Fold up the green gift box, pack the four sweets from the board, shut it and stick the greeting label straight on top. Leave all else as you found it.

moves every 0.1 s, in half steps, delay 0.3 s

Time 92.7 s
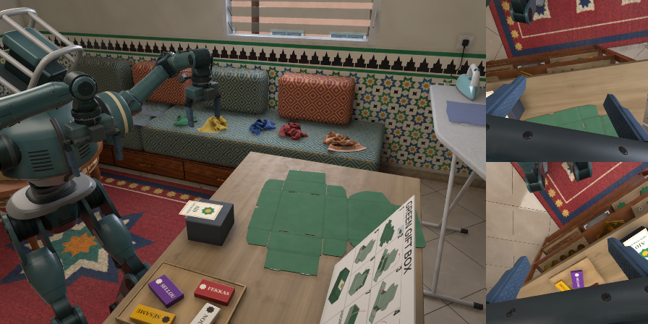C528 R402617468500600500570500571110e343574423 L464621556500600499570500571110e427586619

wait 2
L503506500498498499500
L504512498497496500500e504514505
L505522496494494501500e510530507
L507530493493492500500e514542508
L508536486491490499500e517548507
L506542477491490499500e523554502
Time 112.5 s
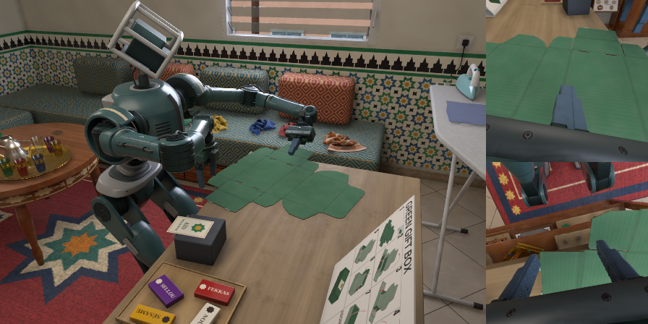C528 R465671538500600500539500592080e456606464 L546663573456539419417517553000e506633656

L533496465488484516500e499532460
L517498483494490508500
hold
hold
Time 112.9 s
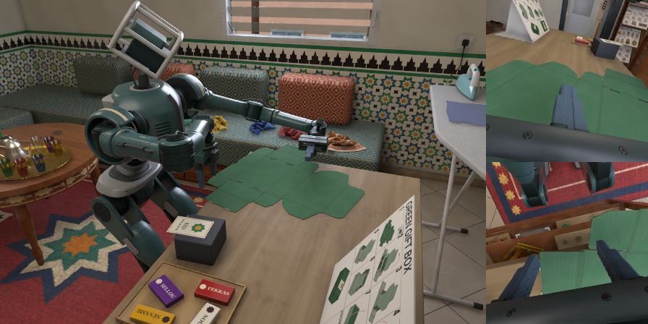C528 R465671538500600500539500592080e455606464 L559661558466513407406502534000e509644640

hold
B500501500
B499503500
B498508500
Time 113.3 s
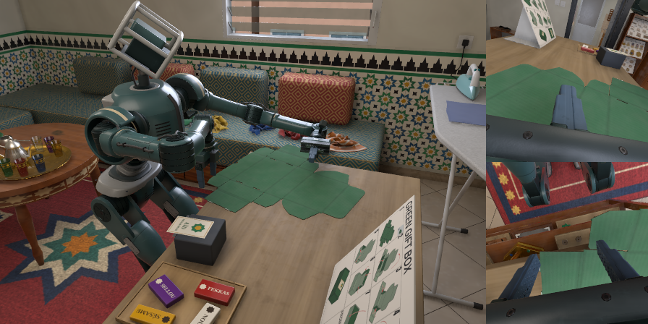C528 R465671538500600500539500592080e455606464 L561661555470509405405500530000e509646638

B496514500
B495520500
B493525500
B492529500
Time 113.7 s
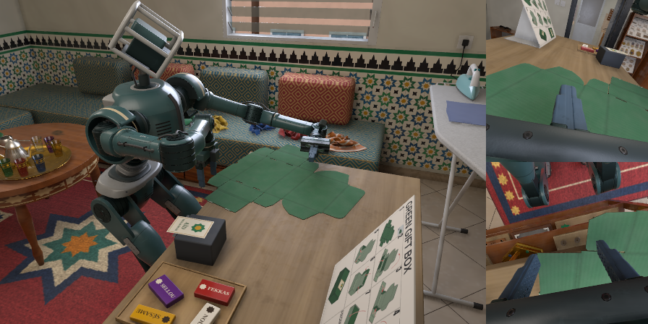C528 R465671540500600500539500592080e456606465 L561661557470509405405500530000e509646639

B491532500
B490535499
B489536499
B489537500
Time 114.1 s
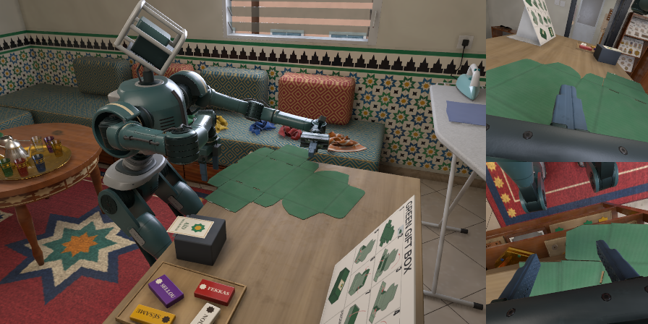C528 R466671551500600500539500592080e457606476 L562661569470509405405500530000e511646649

B490537500
B490536500
B490534499
B491531499
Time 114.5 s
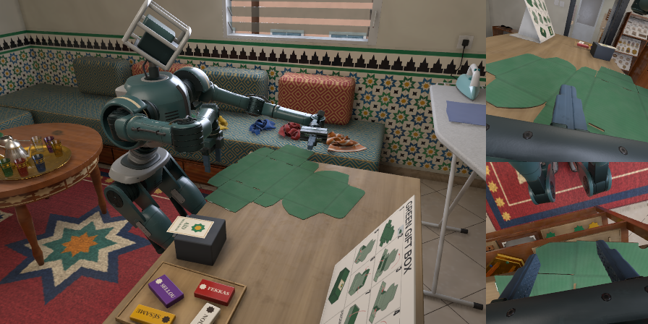C528 R468671567500600500539500592080e459606491 L564661584470509405405500530000e513646665

B492527500
B494522500
B495518500
B497512500
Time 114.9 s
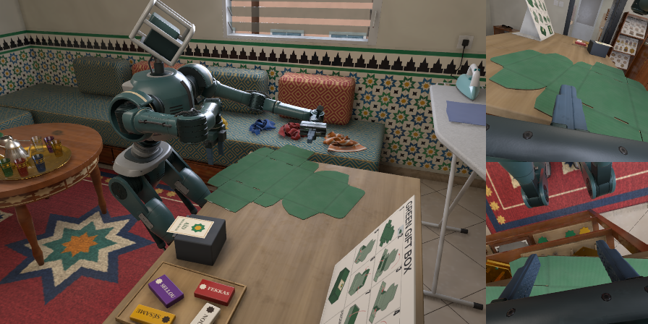C528 R470671581500600500539500592080e460606506 L566661599470509405405500531000e515646680

B498506500
hold
hold
hold
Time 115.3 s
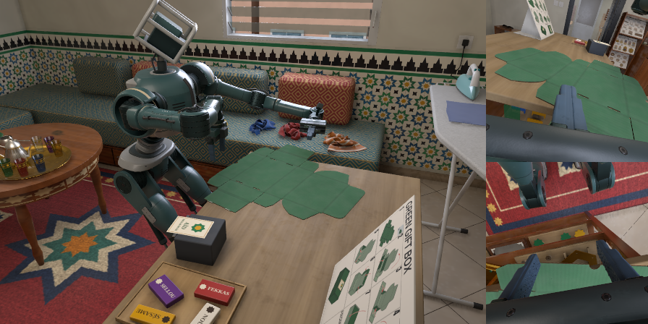C528 R471671588500600500539500592080e462606514 L567661605470509405405500531000e516646688

hold
R507498487500500497460 L493500503503504492500
R511496474498500496460 L486500505507510483500e499500502
R518496458496500495460 L480502508511516474500
R522494449496500492460 L474504509515520466500
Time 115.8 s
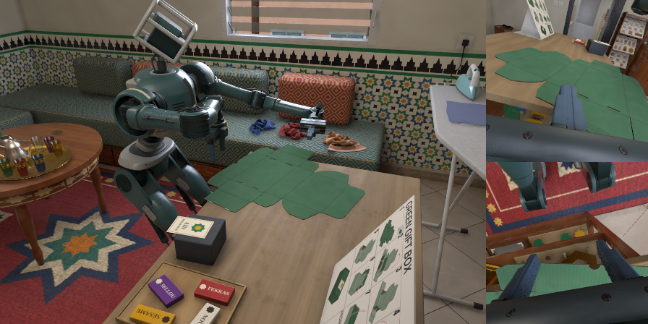C528 R471671588500600500539500592080e462606514 L567661605470509405405500531000e516646688

R527492438495502489460 L469502512516524457500
R532490432495502489460 L466502513518526454500
R533492427495500489460 L467504515519528452500
R534492426494500488500 L467504515519528452500
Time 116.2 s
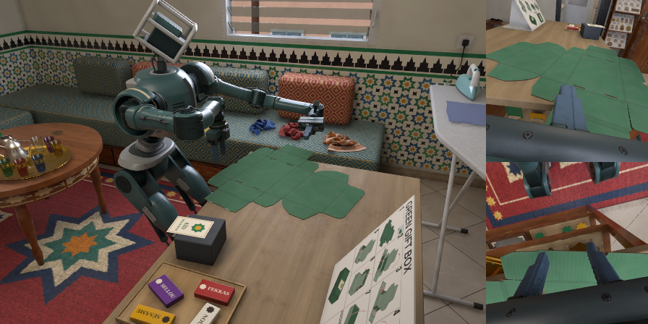C528 R474670581504600498539500592049e456605509 L563661607463522410410514541000e516645689

R534492426494502488500 L468502517519528452500
R534490426494502488500 L469502515519528452500
R534490426494500488500 L471502516519528452500
R531490429494500488500 L472502515519528452500
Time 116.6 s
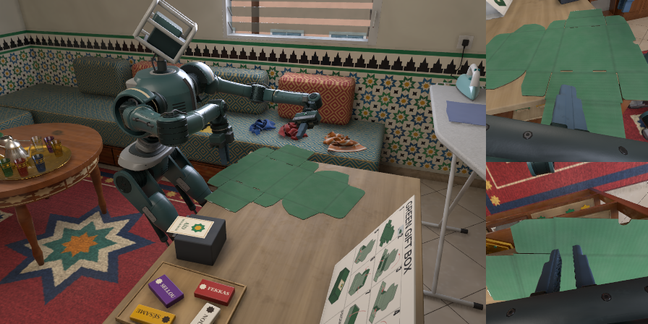C528 R481669566512599495540500592013e445605500 L556662610459548422428535560000e516640694

R533490427494502488500 L474500516519528452500
R533490427495502489500e456496483 L474498516519528452500
R534490426495500489500 L474500516521528454500e496470522
R534490426494500488500 L475498514520528455500e496472519
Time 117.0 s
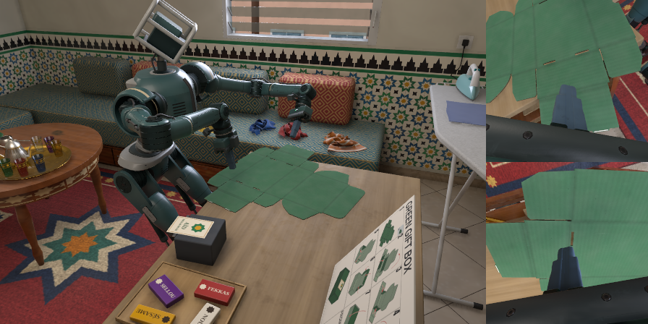C528 R488667550521597491540500592000e435605494 L550663613466571439457546578000e516635699

R534490426494502488500 L477496515518528454500
R531492429494502488500 L477498515518528454500
R531490433495500489500 L477496515519526452500
R527492438495500489500 L476494512519526452500
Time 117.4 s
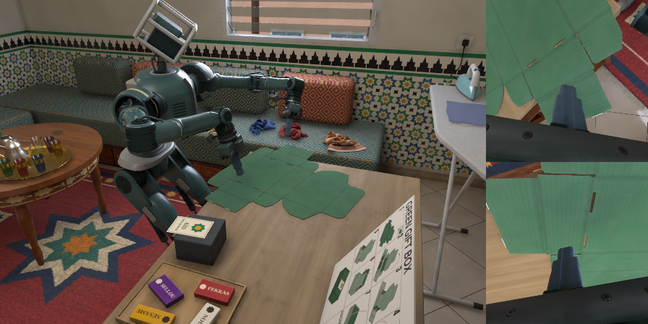C528 R495664535529595487541500591000e426605490 L544662616483588456490543590000e515629703

R523494448497502490500 L476494512518528454500
R518498458497502493500 L479494512519526457500
R515504469496500495500 L483494510515522462500
R511510474 L485498507513518468500
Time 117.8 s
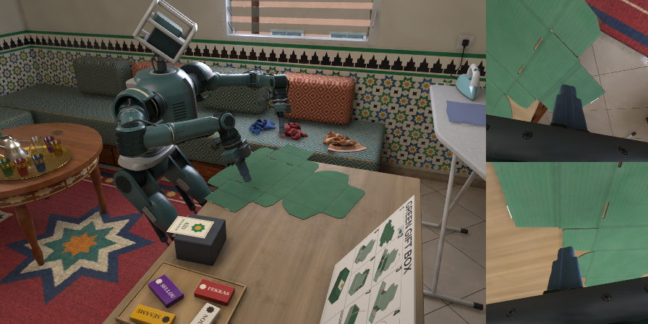C528 R502663521536592484541500591000e419607488 L539661619509595470521528594000e514626706

R507518483498500496500 L488506506510514475500
R507522487 L492516504507510483500
R503526492 L493530503505508489500
R502522497 L496538502
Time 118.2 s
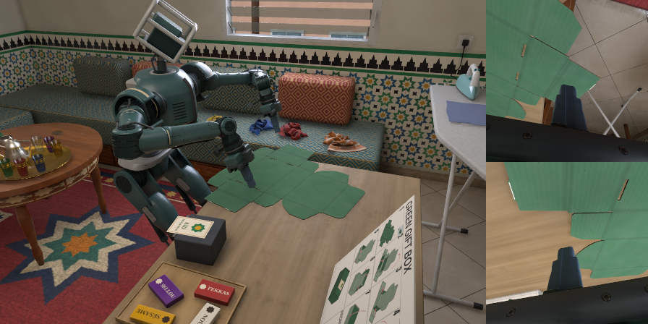C528 R505663513539590482542500591000e417608488 L536660621531592477541508591000e514625707

R501514498 L499526502501502498500
L499510502
hold
R499500502 L500500500
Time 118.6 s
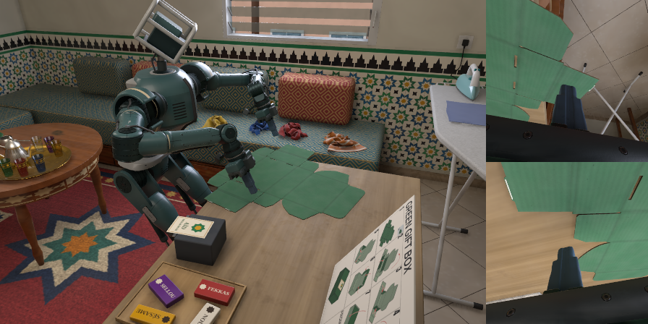C528 R506668511540590481542500591000e417610487 L534666622539590479547500588000e513627708

hold
hold
L500500497
hold
hold
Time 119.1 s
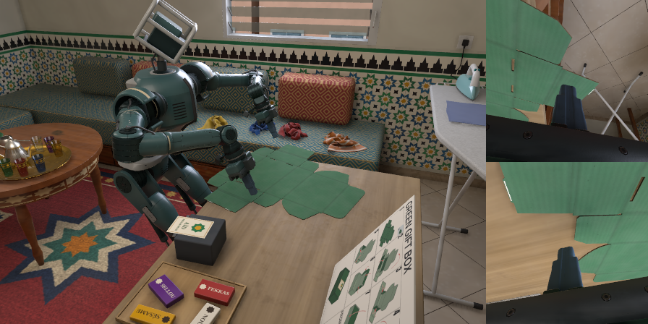C528 R506669511540590481542500591000e417610487 L534667622539590479547500588000e513627708

hold
R502520501 L502526501
R502542501 L502552504500500497500
R502550501 L500558507
R502544501 L496546505
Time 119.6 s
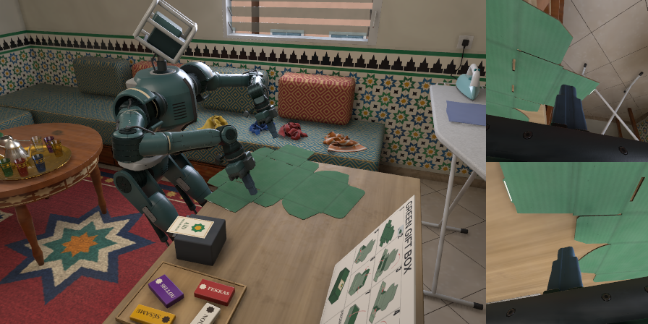C528 R506669511540590481542500591000e417610487 L534667622539590479547500588000e513627708

R500536503 L494538505
R502528504 L492534504e495506506
R499518512 L494524495
R498506516 L497512488
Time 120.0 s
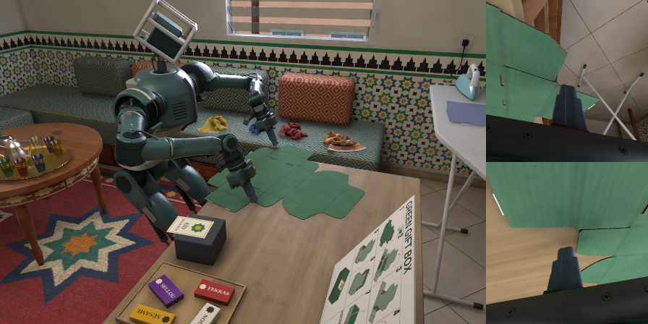C528 R506678512540590481542500591000e419614487 L534678623540589479547500588000e511632709

R496506519 L489504492
R496506519 L478502504
R494506523502498501500 L459500515
R492506524 L448500521500502503500
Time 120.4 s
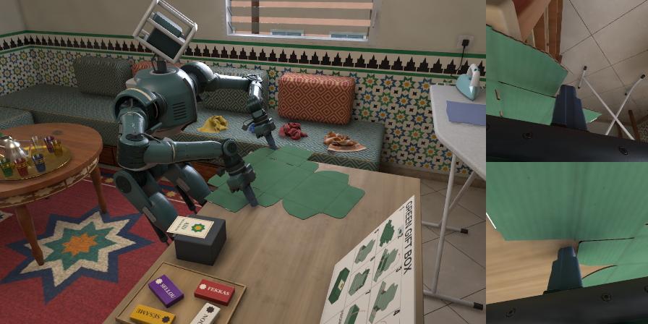C528 R506681513541589481542501591000e420615488 L533683622540589479547500588000e511633709

R493506527502496501500 L439500523505504511500
R495506528 L440502521510502520500
R493506530504494501500 L442502520515502528500
R495506531 L443502518516504529500
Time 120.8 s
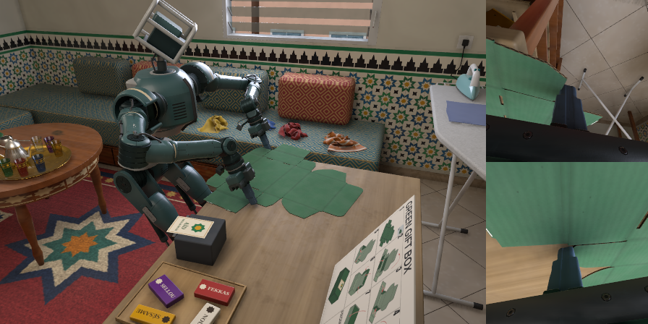C528 R505681516541589480542501591000e421615488 L525683624540589479548500588000e510634711

R495506531503496502500 L444502516516504529500
R497506532503496502500e514494505 L447502516516504526500e511496485
R497506532503494502500 L453500513512502524500e509494487
R496506529 L461500509509502519500
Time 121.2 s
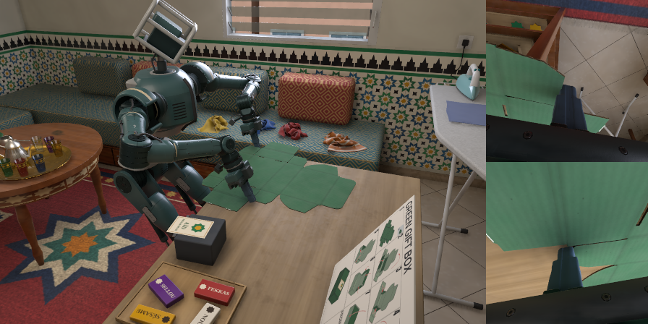C528 R505681519542589481540501592000e421615488 L513683629524596487550499587000e510633711

L479502502505502511500
R498502516 L494496498
R500482510 L497472500
R502458504 L498446503
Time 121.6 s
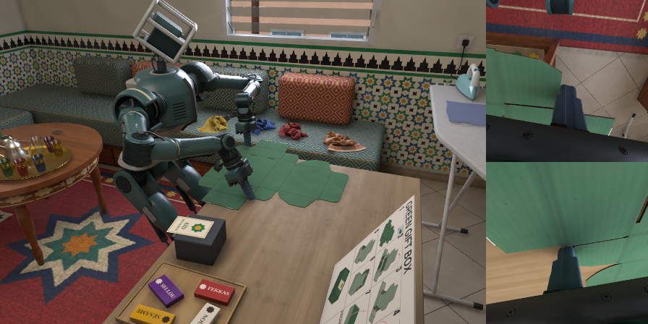C528 R504681523542589480539502592000e424614489 L503684633508600497551499586000e511632709

R502446501504498501500 L498436506496498502500
R499452504503498502540 L503440507496496505500
R490470517502500504540 L509458501497492510500
R483484534503500507540 L517476497497488515500
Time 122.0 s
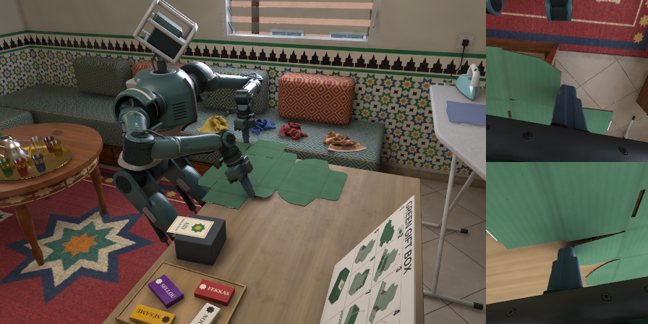C528 R504677524541589482538501593000e423613489 L502678634506600497552499586000e512630709

R470498559505500511540 L526492491492482521500
R459506581507500515540 L535500486489476526500
R448512600509500519540e550492519 L544504480487470535500
R443514610509500521540e563492526 L550502475485464541500
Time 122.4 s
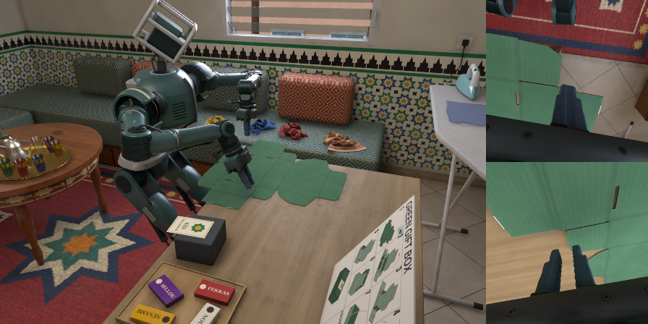C528 R502670527539591484538500593022e424610489 L503669634499600495547505588000e511626711

R440514614509500521500e571496534 L553502474484462543500
R441514616509502521500e577500540 L556502474482462542500
R440516614509502521500 L556500474482462542500
R440514614509500521500 L559498473484462543500
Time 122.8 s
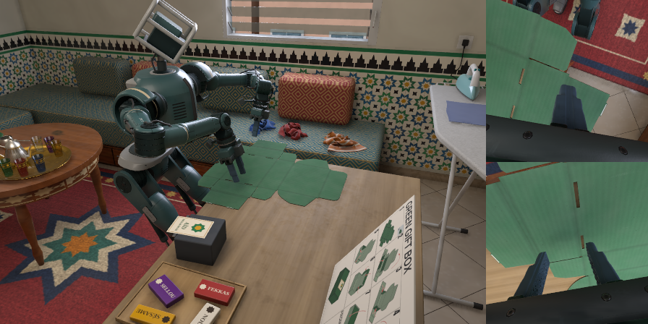C528 R492672547527596489537500593058e434609493 L512669630477596483524522595000e510628712

R443512610509500521500 L557498472484464543500
R446510602508500520500 L560498472484462543500
R459508581507500515500 L560498472485462541500
R472506556506500509500 L560498472485462541500
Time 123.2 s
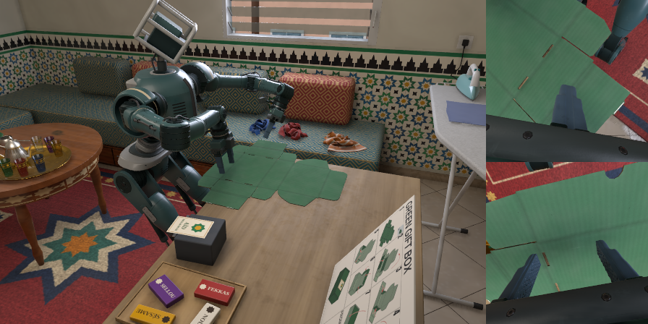C528 R480675571512599495538500592080e450610503 L524669625456582463488536593000e511632710

R485504528504500505500 L561496473482462542500
L563496474482462542500e508520471
L566496473484462543500
L567496472485462541500
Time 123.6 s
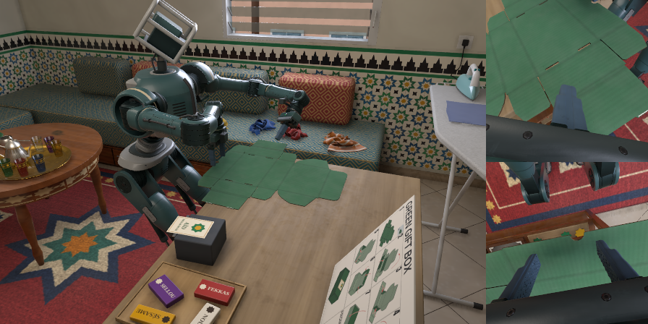C528 R471677588501600499539500592080e462613514 L536668619446561442453536581000e513637704

L566496473484462543500
L566494473484462540500
L562496476486466537500e500534463
L556496481488470533500e495538462
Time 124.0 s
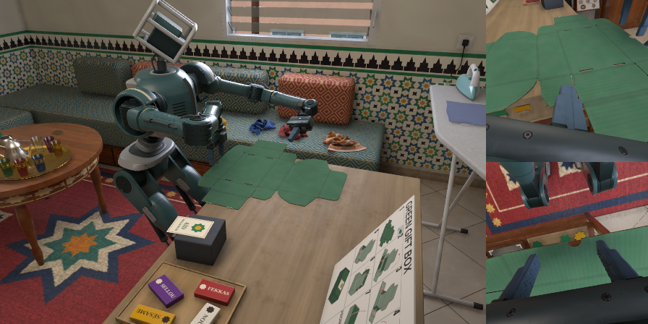C528 R470677589500600500538500592080e463613515 L550667613450536421424525560000e514642697

L542498486491478526500e492530470
L527498490493484517500
L514500495
hold
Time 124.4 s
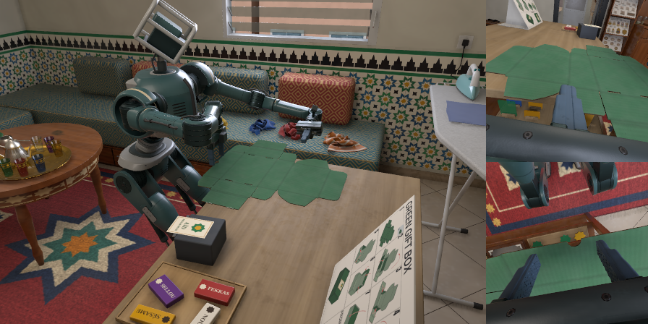C528 R470677589500600500538500592080e463613515 L563666608464515408407506537000e515648689

hold
hold
R506516499502502501500
R510532497502504501500
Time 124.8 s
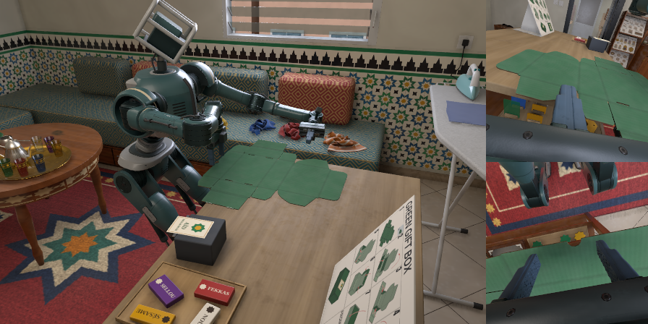C528 R470677589500600500538500592080e463613515 L567666607470509405405500531000e514650686

R511542495
R509540494 L501500498
R508536496 L507500487499502502500
R507532497 L512502477496504502500
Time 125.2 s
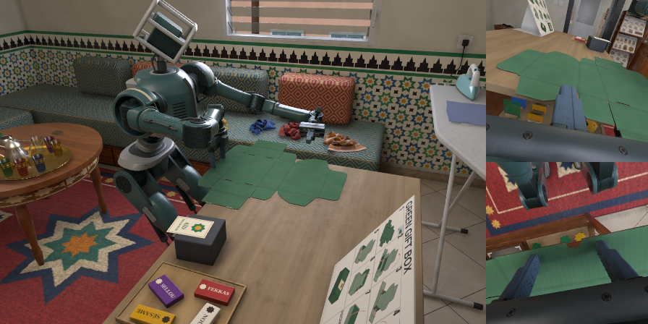C528 R471681589500600500540500592080e462615515 L567666607470509405405500531000e514650687

R504520498 L505500469497504500500
L491502464500504500500
L481500452500504500500
L474500437500506500500
